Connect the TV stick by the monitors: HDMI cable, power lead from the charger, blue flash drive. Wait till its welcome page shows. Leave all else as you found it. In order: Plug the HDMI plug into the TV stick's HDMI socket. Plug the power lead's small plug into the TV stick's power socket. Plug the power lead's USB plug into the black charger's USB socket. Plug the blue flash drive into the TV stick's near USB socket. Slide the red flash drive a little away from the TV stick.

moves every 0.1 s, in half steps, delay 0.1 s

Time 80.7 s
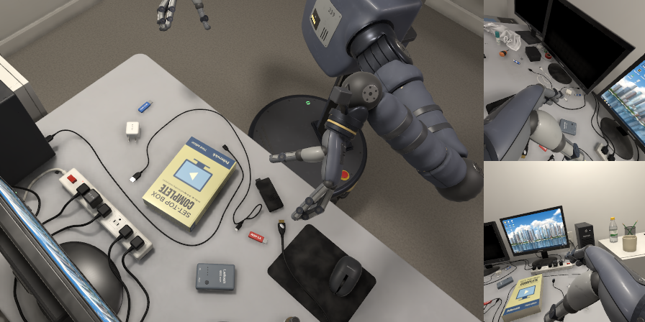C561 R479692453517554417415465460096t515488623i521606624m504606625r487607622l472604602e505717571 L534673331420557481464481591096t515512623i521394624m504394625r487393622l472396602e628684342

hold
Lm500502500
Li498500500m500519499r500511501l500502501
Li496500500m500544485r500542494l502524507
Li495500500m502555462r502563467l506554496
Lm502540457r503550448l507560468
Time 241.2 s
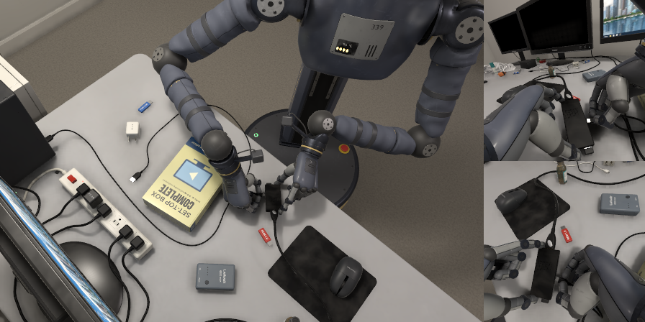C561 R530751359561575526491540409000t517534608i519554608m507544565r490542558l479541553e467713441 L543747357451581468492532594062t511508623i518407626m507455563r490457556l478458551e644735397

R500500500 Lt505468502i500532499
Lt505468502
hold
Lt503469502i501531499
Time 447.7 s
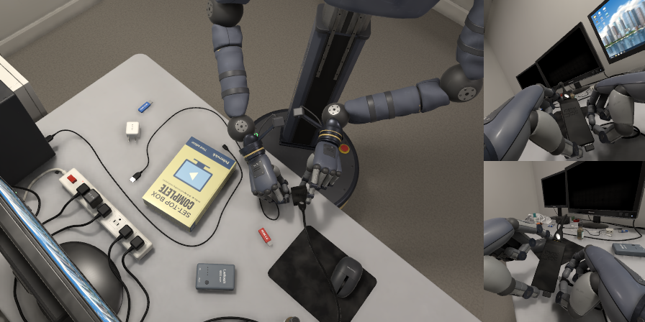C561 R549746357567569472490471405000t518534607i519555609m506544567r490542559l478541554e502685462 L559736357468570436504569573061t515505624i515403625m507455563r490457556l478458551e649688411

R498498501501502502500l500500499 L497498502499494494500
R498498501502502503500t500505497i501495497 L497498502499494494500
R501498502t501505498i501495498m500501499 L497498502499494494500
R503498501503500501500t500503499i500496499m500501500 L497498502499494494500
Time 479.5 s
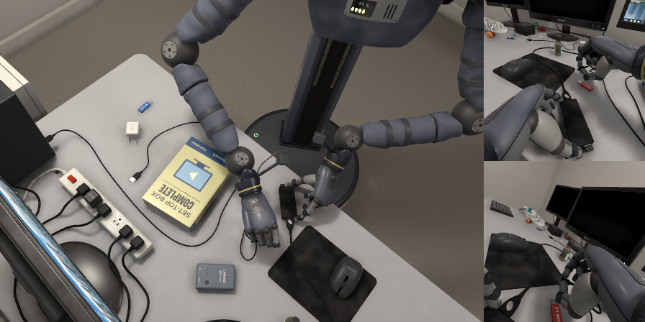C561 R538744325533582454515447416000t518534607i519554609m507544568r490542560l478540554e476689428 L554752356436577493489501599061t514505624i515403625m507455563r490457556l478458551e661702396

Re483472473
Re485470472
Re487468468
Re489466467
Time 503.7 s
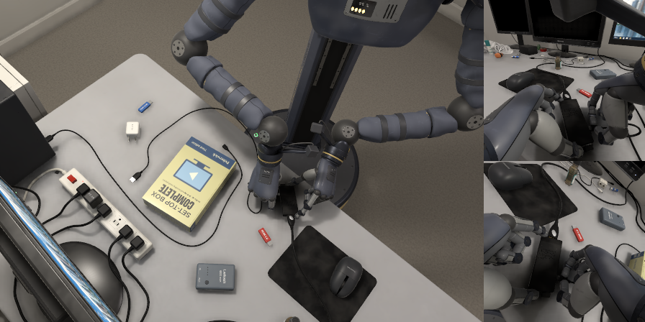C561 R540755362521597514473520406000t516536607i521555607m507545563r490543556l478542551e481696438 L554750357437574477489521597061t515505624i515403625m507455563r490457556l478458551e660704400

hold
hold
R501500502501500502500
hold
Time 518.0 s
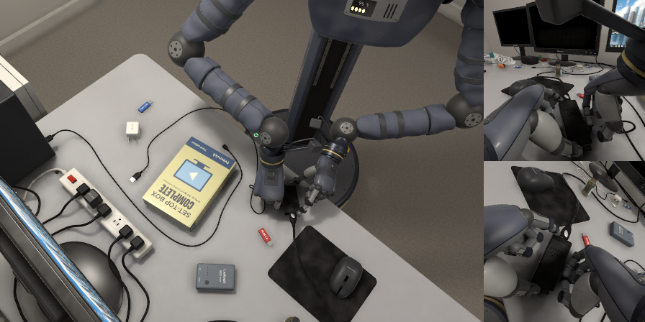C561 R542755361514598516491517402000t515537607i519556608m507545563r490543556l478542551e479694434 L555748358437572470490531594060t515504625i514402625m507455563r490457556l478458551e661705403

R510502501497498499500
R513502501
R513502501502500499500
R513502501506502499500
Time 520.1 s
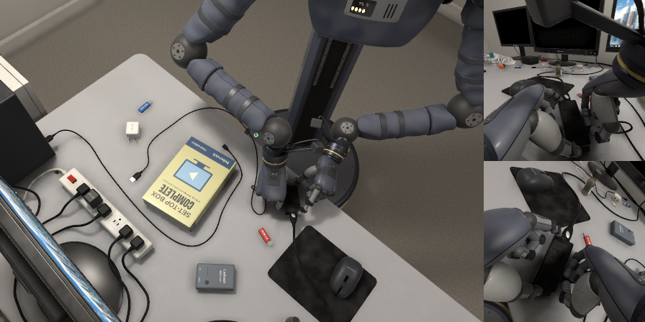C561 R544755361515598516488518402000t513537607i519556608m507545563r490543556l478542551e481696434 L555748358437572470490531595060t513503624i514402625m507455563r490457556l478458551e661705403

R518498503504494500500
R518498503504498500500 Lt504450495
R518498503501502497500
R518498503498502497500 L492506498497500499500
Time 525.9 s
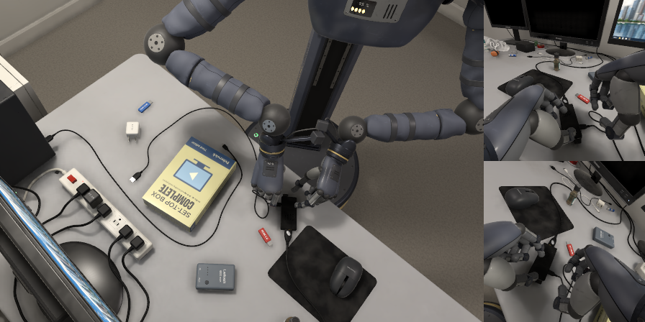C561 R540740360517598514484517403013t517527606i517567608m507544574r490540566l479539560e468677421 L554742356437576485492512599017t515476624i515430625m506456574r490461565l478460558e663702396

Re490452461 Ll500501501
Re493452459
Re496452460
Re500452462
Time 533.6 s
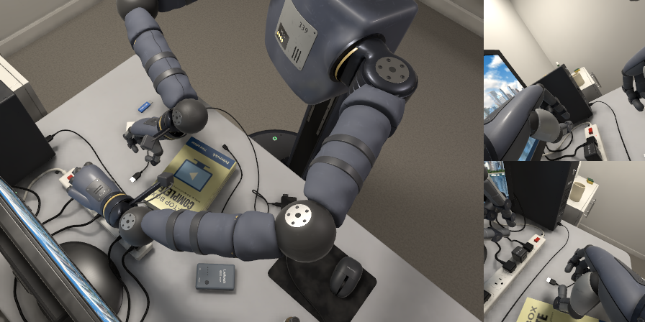C561 R455722370483595473421503561013t517527606i517567608m507544574r490540566l479539560e453666439 L432708348462583542568556452000t515463624i516444626m506456574r490460566l479461559e535648300

R500542500e500542500 L500542500e500542500
R500538500e500540500 L500540500e500540500
R501528502e498534501 L500530500e502532499
R501516502e498522501 L500516500e502520499
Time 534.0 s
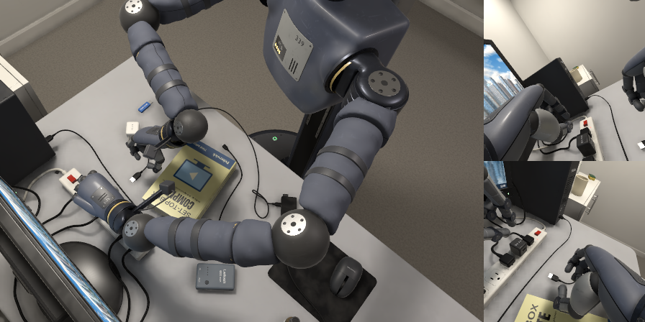C561 R455731370483595473421503561013t517527606i517567608m507544574r490540566l479539560e453675439 L432717348462583542568555452000t515463624i516444626m506456574r490460566l479461559e535657300

R500504500
hold
hold
hold
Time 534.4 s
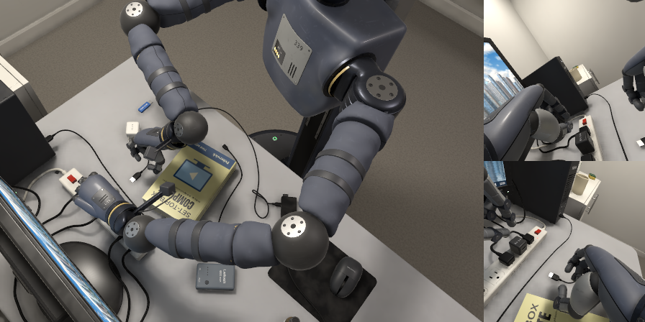C561 R455732370483595473421503561013t517527606i517567608m507544574r490540566l479539560e452678439 L432718348462583542568556452000t515463624i516444626m506456574r490460566l479461559e535660300

R498506501
R496522505502502503500
R492540510506506506500 L501500502
R488548510506506506500
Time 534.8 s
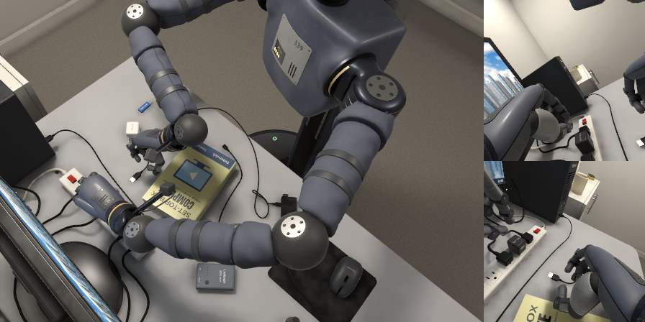C561 R454736371481595476422500562013t517527606i517567608m507544574r490540566l479539560e453680439 L432718348462583542568555452000t515463624i516444626m506456574r490460566l479461559e535660300

R488546510504506507500
R491540508503504505500
R493530507504504502500
R498518504503502501500
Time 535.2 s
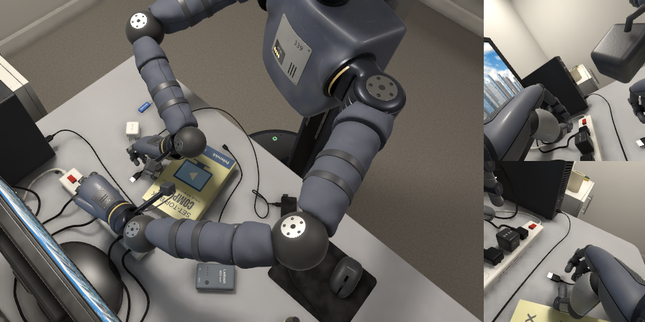C561 R452745373477595480424496565013t517527606i517567608m507544574r490540566l479539560e455685438 L432718348462583542568555452000t515463624i516444626m506456574r490460566l479461559e535660300

hold
R500500500
hold
R497502499e497494499
R487518501e498498504
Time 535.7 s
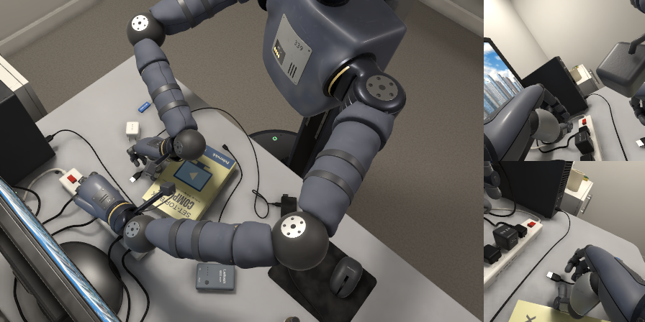C561 R452746373477595480424495565013t517527606i517567608m507544574r490540566l479539560e455685438 L432718348462583542568556452000t515463624i516444626m506456574r490460566l479461559e535660300

R476534503497500499500
R476542503496498498500
R481540503498498497500
R489534502
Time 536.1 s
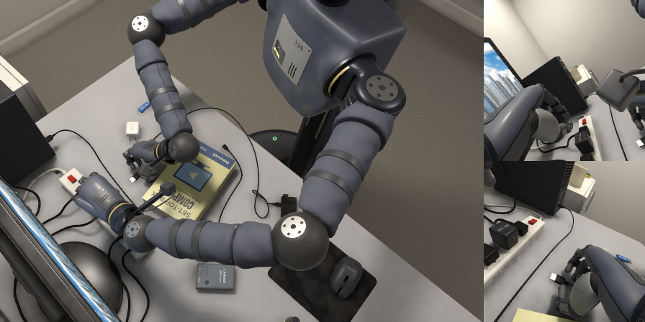C561 R447753373478595478424497565013t517527606i517567608m507544574r490540566l479539560e455688440 L432718348462583542568555452000t515463624i516444626m506456574r490460566l479461559e535660300

R497524502
R501512502
R501506502
hold
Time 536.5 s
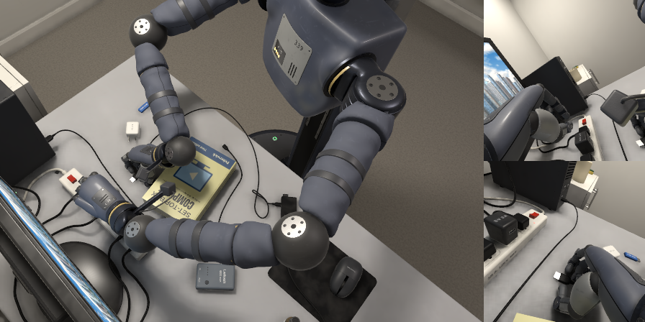C561 R446757373478595478424498565013t517527605i517567608m507544574r490540566l479539560e456689441 L432718348462582542568556452000t515463624i516444626m506456574r490460566l479461559e535660300

Rt500499502
Rt500503502i501496500
R500504500t500504501i501495500
R498502501i501495500
Rt500503500i500495500
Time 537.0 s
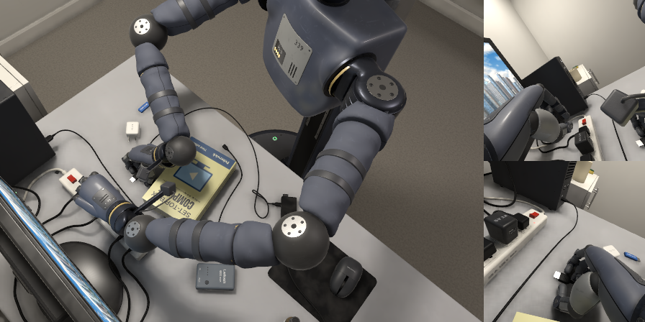C561 R447757373479595478424498565009t518530606i518563608m507544574r490540566l479539560e456689440 L432718348462582542568556452000t515463624i516444626m506456574r490460566l479461559e535660300

Ri500495500
Rt500502501i501495500
Rt499498500i500499499
Rt500502499i501497498m500500499r500500499l500501499
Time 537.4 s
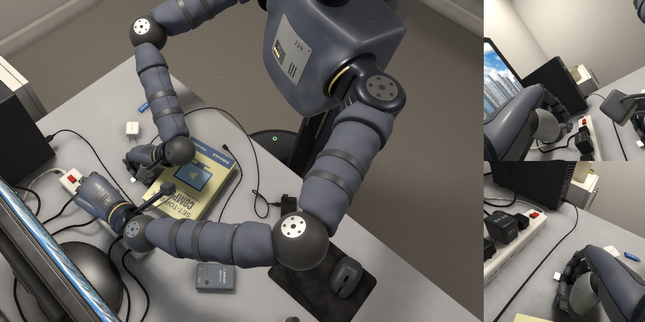C561 R446757373478595478424498565004t518532606i518559608m507544574r490540566l479539560e456689441 L432718348462583542568556452000t515463624i516444626m506456574r490460566l479461559e535660300

Rt500506497i501494496m500500497r500500497l500500497
R501498502t501510496i502491495l501500497 L501504497
R500478500t501510496i502490495m500500497r500500497l501501497 L503520482500498500500
R495456496m500500497r500500497l501501497e490474499 L504542465500496500500
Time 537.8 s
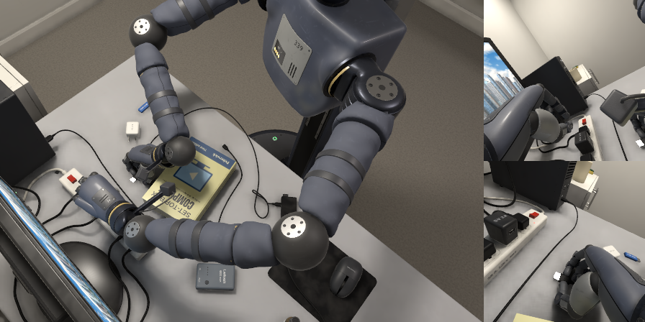C561 R446756374479595478424498565003t518533606i519558607m507544571r490540563l479539557e455689441 L432719347462582542568556452000t515463624i516444626m506456574r490460566l479461559e536661300

R484448489497498499500t500506497i500494498m500500497r500500497e487466501 L502558451500494500500
R472450482494496499500t500505497i499496499m500500497r500500497l500500498e488468503 L498562452500492500500
R465464475494496499500m500500497r500500497l500500498e493474500 L476542480
R462482470496496498500m500500497l500500498 L454518513
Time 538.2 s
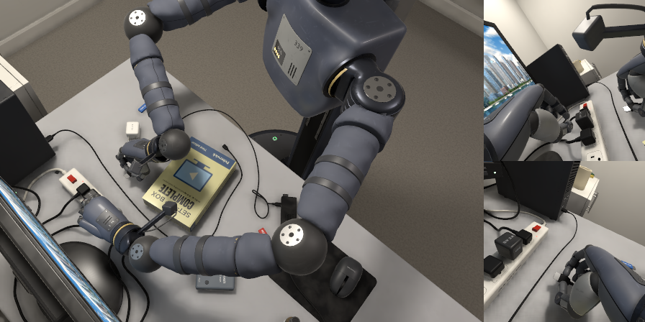C561 R442746370479595475423500563003t518533607i518558608m507544567r491540560l479540554e453682441 L432731338460583540571555456000t515463624i516444626m506456574r490460566l479461559e535670301

R468494471497498499500i501495498m500500497r499501498l500501498 L452504525
R476498477 L463500521
R490498488m500501498 L480500510500498500500
Rr500501499l500501499
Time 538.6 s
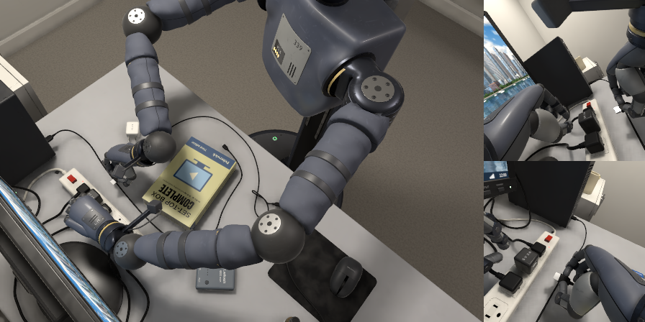C561 R436744365480594474422501562003t518533607i518558608m507544564r490541557l479541552e454681438 L423732342460583540570555455000t515463624i516444626m506456574r490460566l479461559e528671306

R502500499
Rr500502499
R498500501499498498500 L499502503t500497500i500505499
R493500497495496492500 L492518510t500496500i501506499
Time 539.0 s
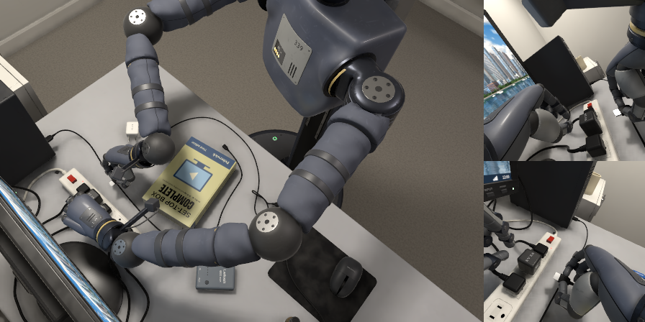C561 R436744364480594474422501562003t518533607i518558608m507545563r490542556l478542551e454681438 L422732342460583540571555456000t515463624i516444626m506456574r490460566l479461559e527671306

R490498492490492485500 L483534518500498500500
R486500490487488480500 L486536516t500496500
R483500487485486476500 L494530506t500498499
R484498489485488476500 L500516500t501496499i501505499m500500498r500500499l500499499
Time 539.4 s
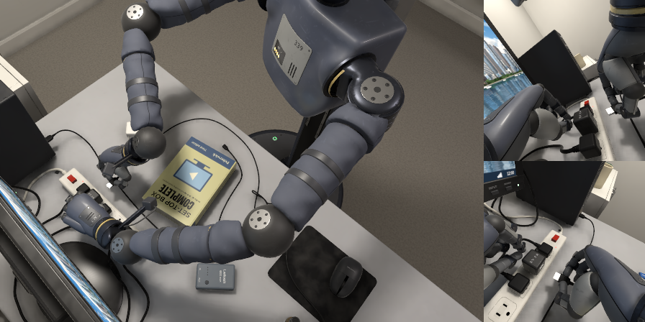C561 R434744362494594465419516556003t518533607i518558608m507545563r490543556l478542551e451681444 L420738345460583540571555457000t515460625i517448626m506456574r490460566l479461559e524677310

R486498490486490481500 Lm500500497r500500497l500499498
R490498492489492486500 Lm500500497l501500497
R492498495493494488500e495496510 L500500500t500495498i500505498m500500497r500500497l500500498
R495500496496496493500 Lt500495498m500500497r500499498l500499498
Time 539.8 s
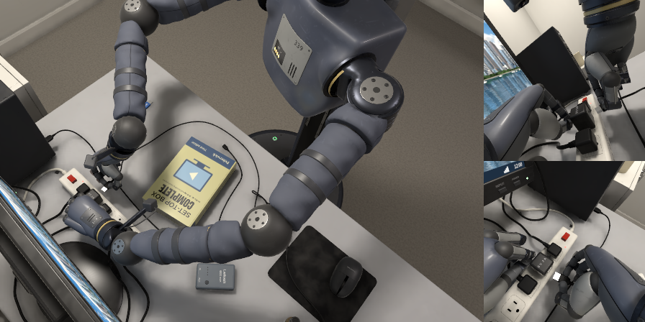C561 R432744360508590458418530549003t518533607i518558608m507545563r490543556l478542551e450682448 L420740345460583540571555457000t515460625i517449626m506456572r490460563l479461557e524678310

hold
Lt501495499r499499499
Lm500500499
hold
R499498498 L501500502
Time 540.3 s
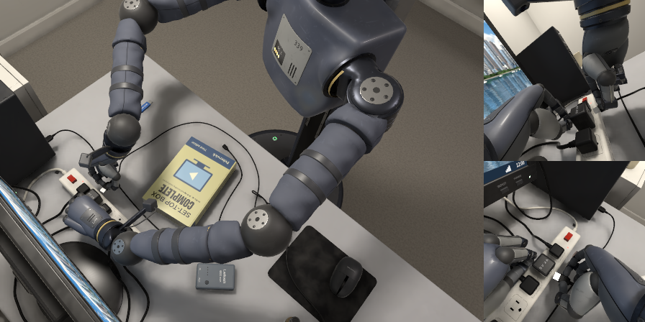C561 R431744359512589456418534547003t518533607i518558608m507545563r490543556l478542551e450682448 L420740345460583540571555457000t515460624i517449625m506456568r490459561l478460555e524678310

R497498495 L504500502i501504499
R496498493 L504500502t501496499
R495498496 L502498503
hold
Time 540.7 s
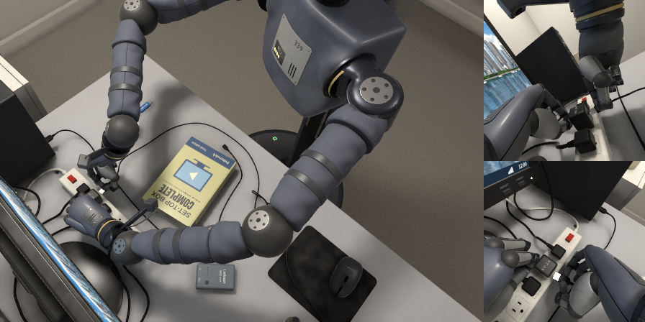C561 R431744358512589456418534547003t518533607i518558608m507545563r490543556l478542551e450681447 L420740345460583539571555457000t515460624i517448626m506456568r490459561l478460555e525678310

Lt501496498
L501500502
hold
hold
Lt501493498i501507497
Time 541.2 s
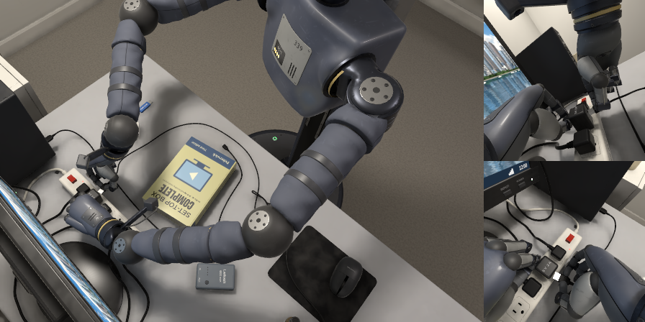C561 R430743358512589456418534547003t518533607i518558608m507545563r490543556l478542551e450681447 L420740345460583540571555457000t515460624i517449626m506456568r490459561l478460555e525678310

R500500500501500502500 Lt501490497i501511496m500500498r500499498l500500498
R499500498503500505500t501506496i501496498 Lm500500497r500499497
R500500496503500505500 L501500502t502490497i502510496m500500497l501499498
R498500497502500503500 Lt502489497i502511496m500500497r500499497l501499498
R498500497 L501500502m500499498l500499498
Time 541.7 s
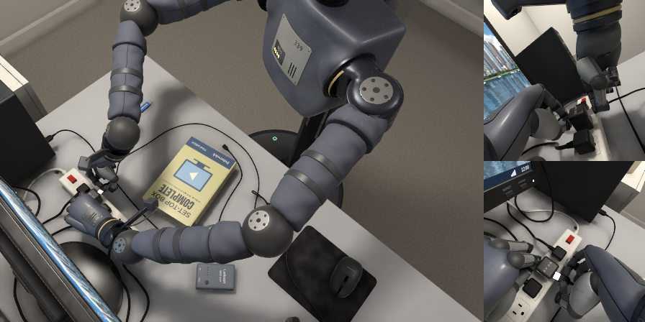C561 R430744358509590458417531547003t518534606i519558608m507545563r490543556l478542551e451681446 L421740346460583540571555457000t514459624i517450625m506456565r490458558l478459553e525678310

R497500495502502503500t501506496i501494498 L502500503m500499498r500499498
R497498495502504503500t501508495i501493497
R498498497t501509494i501492496 Lt502488496i502512496
Rt501510494i501491496 Lt503486495i503514494
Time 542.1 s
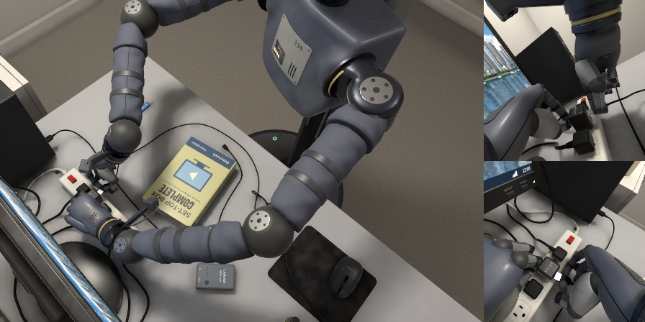C561 R430744357507591459418529549003t518534606i519558608m507545563r490543556l478542551e451681444 L421740346460583539571555457000t514459624i517449625m506455563r490457556l478458551e525678309

Rt501511493i501490495 Lm500500501
Rt501512493i502489495 Lt501497500i498501500m500501503r500501503l501501502
Rt502512492 L506502506m500501506r500502505l501502504
Lt503476490i500522489m500501504r500501503l501501503
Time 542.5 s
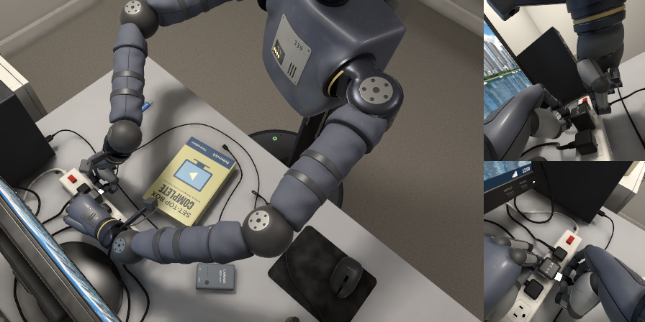C561 R430744357507591459418528549003t518534606i518558608m507545563r490543556l478542551e451681444 L420740345459583539571555457000t515459625i519449626m506456565r490458558l478459552e525678309

Lt503477490i503522490m500499500r500500499l501500500
R498500501502500503500 Lt504479491i504521491m500500497l500499498
R500500500506500510500 Lm500500497r500499498
R500500500503500505500 Lt505483493i503519492m500500498
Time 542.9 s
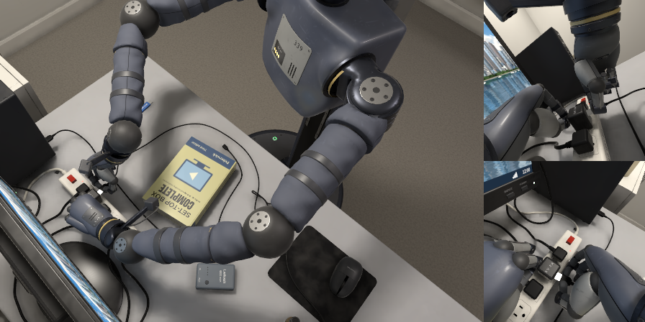C561 R429744357506591459417527549003t518534606i518558608m507545563r490543556l478542551e451681444 L421740346460583539571555457000t512456624i517449626m506456566r490458559l479459553e525678309

R500502500493500488500t501510493i502491496 Lt505486495i503515494
R498502501491500486500t501509494i501492497 Li502516494m500500501
R498500501501500502500t501510493i501491496 Lt504483493i500518492m500500501
R498496497506500510500t502512493i502490495 Lt503486494i497516493
